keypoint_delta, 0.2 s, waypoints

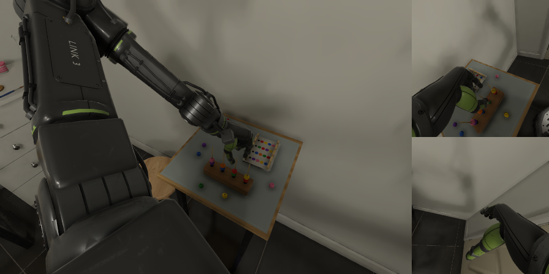R 512 242 -13, 0 100 0, 78 0 62, 96, tips 15 -12 123, 21 106 124, 4 106 125, -13 107 122, -28 104 102. L 97 464 368, 10 98 -14, -88 2 -47, 17, tips 15 -25 124, 16 -70 126, 6 -43 73, -10 -40 66, -22 -39 59. Base. Head 51 46. Camera 636, 0 72 70, 100 0 0

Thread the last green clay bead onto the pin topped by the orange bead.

R499500501 L456517499498501497503501507t500500500i500500500m501500501r500500499l500500501 B500500500 E499500
